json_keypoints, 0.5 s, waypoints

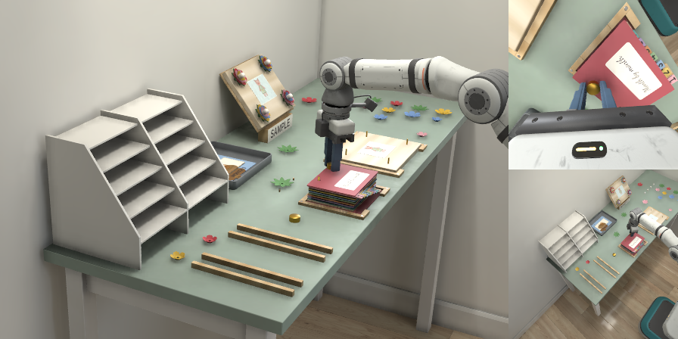R 723 -209 61, 0 1 -100, -72 69 0, 24. Base. Camera 153 1552 823, 37 -84 -39, -91 -41 3
{"arm": {"points": [722.7, -209.2, 181.0, 738.8, -223.9, 61.0, 706.9, -193.2, 61.1]}, "base": [0.0, 0.0, 0.000]}

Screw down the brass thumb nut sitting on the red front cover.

{"arm": {"points": [722.9, -209.1, 181.0, 725.6, -218.3, 61.0, 720.9, -198.9, 61.0]}}
